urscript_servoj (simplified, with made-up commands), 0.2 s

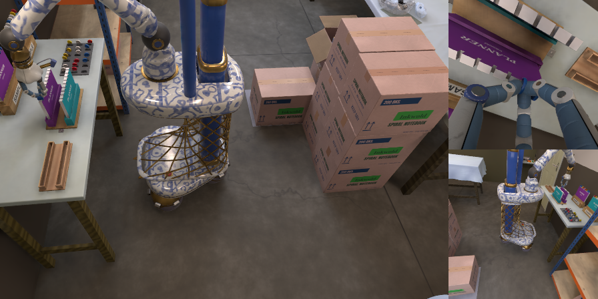R joints -8 31 10 98 -7 52 -66, 520 132 921, 0 0 -100, 5 100 0, 0, tips 0 -9 144, 4 4 145, -5 4 145. Torso joints 514. Base. Camera -18 1177 1915, -12 -58 -80, -99 12 6
servoj([-0.1455, 0.5467, 0.1799, 1.7025, -0.1253, 0.9036, -1.1466])
rq_move(255)
set_thumb([0.000, -0.009, 0.144])
set_index([0.004, 0.004, 0.145])
set_middle([-0.005, 0.004, 0.145])
set_torso([0.514])
set_base([0.000, 0.000, 0.0000])

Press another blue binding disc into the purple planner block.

servoj([-0.1457, 0.5554, 0.1797, 1.7009, -0.1256, 0.9042, -1.1463])
rq_move(189)
set_thumb([0.000, 0.015, 0.127])
set_index([-0.026, -0.015, 0.115])
set_middle([0.025, -0.015, 0.116])
set_torso([0.513])
set_base([0.000, 0.000, -0.0001])
